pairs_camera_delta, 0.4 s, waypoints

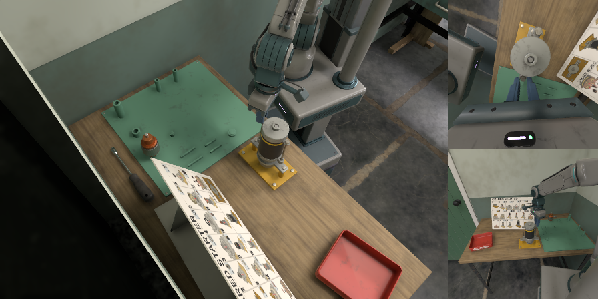R 103 -91 904, -2 52 86, -49 74 -46, 14. Camera 910, 1 -52 -86

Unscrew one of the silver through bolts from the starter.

position x=+4 y=-3 z=+2 rotation rx=-0.9 ry=+26.8 rz=+44.1 grip=+1
